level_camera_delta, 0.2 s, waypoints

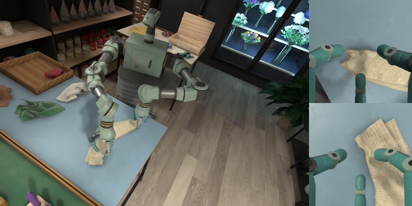R -87 783 469, 0 95 -30, -45 27 85, 48, tips 0 -32 147, 28 16 147, -28 16 147. L 80 789 690, 0 100 0, -12 0 -99, 56, tips 0 37 146, 31 -18 147, -31 -18 146. Base. Camera 857, 14 66 74, 98 -21 0

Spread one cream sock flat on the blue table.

R486474544511521495502t500499500i501501500m499501500 L507476493501500500503t500501500i502499500m498499500 B500500500
